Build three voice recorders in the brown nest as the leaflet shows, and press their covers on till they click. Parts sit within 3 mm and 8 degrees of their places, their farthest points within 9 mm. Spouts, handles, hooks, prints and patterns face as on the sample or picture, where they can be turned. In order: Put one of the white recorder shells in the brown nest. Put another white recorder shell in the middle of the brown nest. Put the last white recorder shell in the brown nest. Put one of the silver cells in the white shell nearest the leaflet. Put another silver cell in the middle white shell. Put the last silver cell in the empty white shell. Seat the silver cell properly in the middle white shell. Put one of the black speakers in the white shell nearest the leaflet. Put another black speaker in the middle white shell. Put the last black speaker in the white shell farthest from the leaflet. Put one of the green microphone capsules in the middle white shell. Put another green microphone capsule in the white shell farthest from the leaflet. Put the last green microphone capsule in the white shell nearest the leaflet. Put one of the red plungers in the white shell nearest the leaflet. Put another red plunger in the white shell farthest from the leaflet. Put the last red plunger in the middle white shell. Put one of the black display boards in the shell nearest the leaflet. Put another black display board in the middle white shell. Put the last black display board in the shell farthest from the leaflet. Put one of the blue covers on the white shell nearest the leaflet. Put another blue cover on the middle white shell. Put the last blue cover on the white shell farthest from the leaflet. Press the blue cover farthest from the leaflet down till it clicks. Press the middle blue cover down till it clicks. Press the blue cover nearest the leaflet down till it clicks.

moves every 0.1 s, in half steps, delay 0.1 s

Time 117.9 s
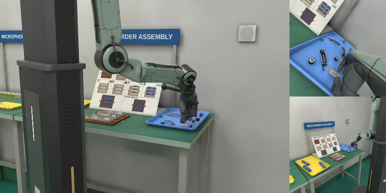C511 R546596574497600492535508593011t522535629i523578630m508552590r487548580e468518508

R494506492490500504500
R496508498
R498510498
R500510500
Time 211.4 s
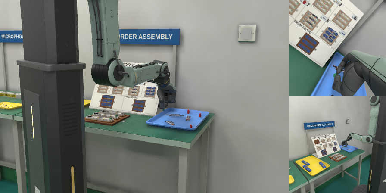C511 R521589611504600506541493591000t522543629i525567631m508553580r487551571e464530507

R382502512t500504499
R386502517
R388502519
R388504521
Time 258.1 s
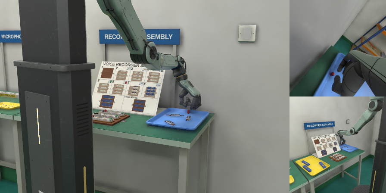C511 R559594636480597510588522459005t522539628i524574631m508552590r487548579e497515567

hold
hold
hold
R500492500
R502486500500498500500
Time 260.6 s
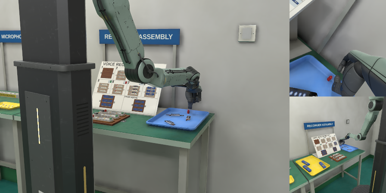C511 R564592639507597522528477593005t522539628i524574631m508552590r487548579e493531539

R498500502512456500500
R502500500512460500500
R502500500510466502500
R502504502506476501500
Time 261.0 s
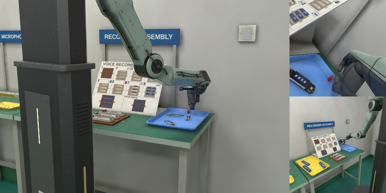C511 R563593640500595531498469595005t522539628i524574631m508552590r487548579e502527541

R502510500
R498510500
R498504500500498502500
hold
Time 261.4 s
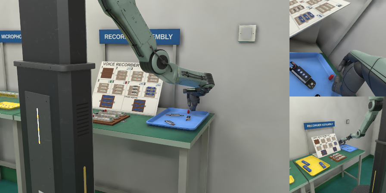C511 R563594640497595532491468594005t522539628i524574631m508552590r487548579e508523544

R500500500500500500500
hold
hold
hold
R500492500
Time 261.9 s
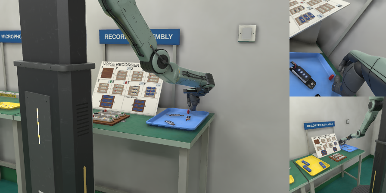C511 R563594640497595532490467594005t522539628i524574631m508552590r487548579e508522544

R500488500498504500500
R500492500496514499500
R496498499494524501500
R498498498492534500500
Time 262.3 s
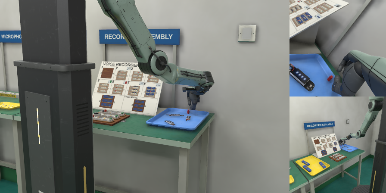C511 R564593640498595532493468595005t522539628i524574631m508552590r487548579e506524543

R500498498490540500500
R500500500487544502500
R504500499489544502500
R506500499489542502500
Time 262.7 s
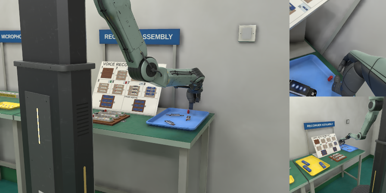C511 R564592639505597523524477594005t522539628i524574631m508552590r487548579e496530540

R506498499489540502500
R506500499489540504500
R508500500491542506500
R510498500491544506500
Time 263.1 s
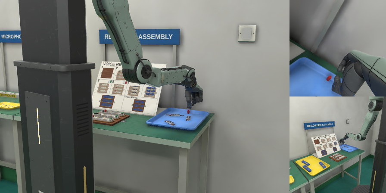C511 R565592638508599513553485584005t522539628i524574631m508552590r487548579e491532540

R510498500491546506500
R509500498490548508500
R507502497490552510500
R507500497491556513500
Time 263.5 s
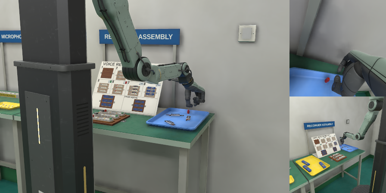C511 R567592638505600504579493561005t522539628i524574631m508552590r487548579e490530546

R505500497493558515500
R498500498493560515500
R493500497495562517500
R485500495497562518500
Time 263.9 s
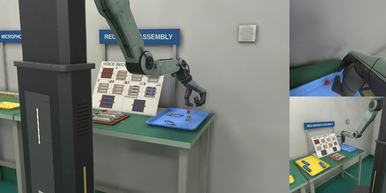C511 R568592637495600500598505521005t522539628i524574631m508552590r487548579e493524556

R477500494499560516500
R471500494501558516500
R470502496501548515500
R474504497500534510500
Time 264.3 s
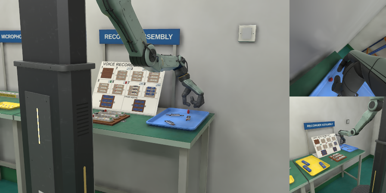C511 R563592636483598505595517475005t522539628i524574631m508552590r487548579e496517565

R482510499501520506500
R492514499
R498512498
hold
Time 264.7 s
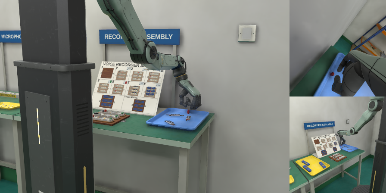C511 R559594636480598510589522459005t522539628i524574631m508552590r487548579e497514567

R500500500
hold
hold
R500492500
R502486500
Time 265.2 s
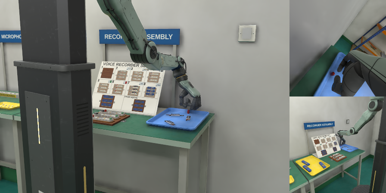C511 R559595636480598509589522459005t522539628i524574631m508552590r487548579e497514567

R508488501498492498500
R516494501499480496500
R526498503498464491500
R530498504496450487500
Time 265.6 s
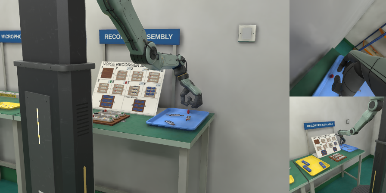C511 R561592636481598506593520469005t522539628i524574631m508552590r487548579e497515566

R528498505499442484500
R521500506501438482500
R511500504503436482500
R506500503505436483500
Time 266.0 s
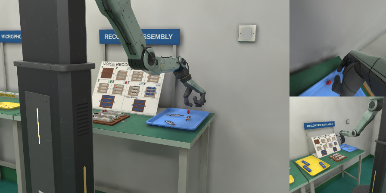C511 R567592637492600499599508514005t522539628i524574631m508552590r487548579e495521560

R499500504507440485500
R495500503509442485500
R493500503510446488500
R489500502510450490500
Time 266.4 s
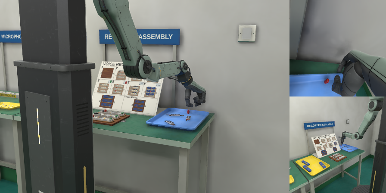C511 R568592638504600502582495556005t522539628i524574631m508552590r487548579e491528549

R489500502510452492500
R489502502509456494500
R492500500511458494500
R492502500511458496500
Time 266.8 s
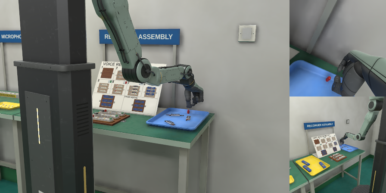C511 R566592639508599511557486581005t522539628i524574631m508552590r487548579e490531542

R492500500511458496500
R494500501511458496500
R496500501513458498500
R496500501512458500500
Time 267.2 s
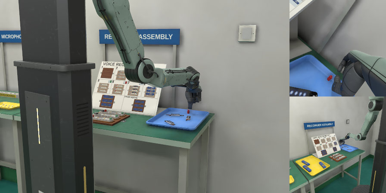C511 R564592639507597521528478594005t522539628i524574631m508552590r487548579e493531539

R498500502512456500500
R502500502510460500500
R502500502510466502500
R500504500506476501500
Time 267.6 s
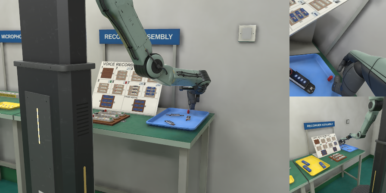C511 R563593640500595530498470595005t522539628i524574631m508552590r487548579e502527541

R502508500502490500500
R500508500
hold
R500502500
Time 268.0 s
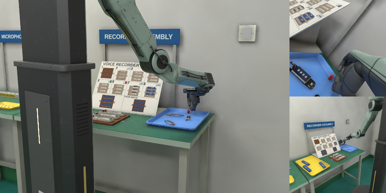C511 R563594640497595532491468594005t522539628i524574631m508552590r487548579e508523544

hold
hold
hold
R498492500
R498488500500502500500
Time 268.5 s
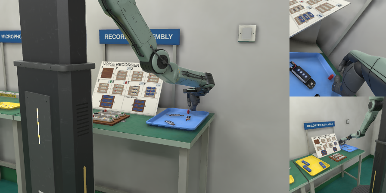C511 R564594640497595532491468594005t522539628i524574631m508552590r487548579e508522544

R498492500498512502500
R498498500494524501500
R498498500490534500500
R498498498488542500500
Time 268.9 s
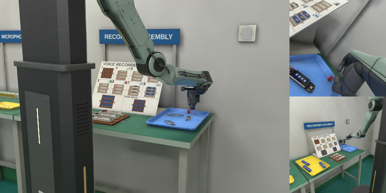C511 R563593640500595530500470595005t522539628i524574631m508552590r487548579e503526542

R500498498489544502500
R504500499489542502500
R506500499489540502500
R506500501489542502500
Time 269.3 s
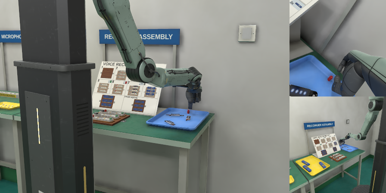C511 R564592639506598520531479593005t522539628i524574631m508552590r487548579e494531539

R508500500489542504500
R508498500491542506500
R508498500491544506500
R511500498491546506500
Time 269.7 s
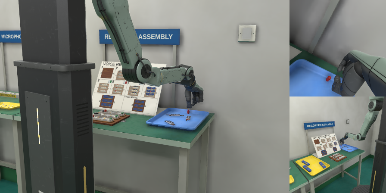C511 R566592638507599511560487579005t522539628i524574631m508552590r487548579e490532541

R511502498490548508500
R506500499490552510500
R506500499491556513500
R505500497493558515500
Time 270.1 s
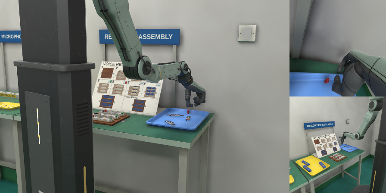C511 R568592638503600502585496552005t522539628i524574631m508552590r487548579e491529548

R499500496493560515500
R493500495495562517500
R485500495497560518500
R476500496499560516500
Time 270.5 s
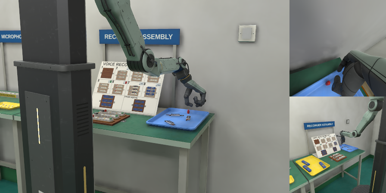C511 R567592637491600500599509509005t522539628i524574631m508552590r487548579e495521559

R471500494501558516500
R471502494501548515500
R474504497500534510500
R482510499501520506500
